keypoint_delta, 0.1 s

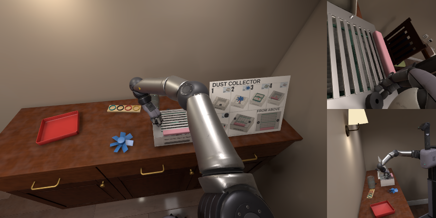R -40 528 427, 0 100 0, 68 0 -73, 33, tips 12 16 104, 20 63 105, 5 62 105, -9 34 55. Base. Head -33 46. Camera 1485, 0 72 70, 100 0 0

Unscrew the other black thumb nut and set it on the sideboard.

R501500500530500510470500491t500500500i500499500m500500500r500500500
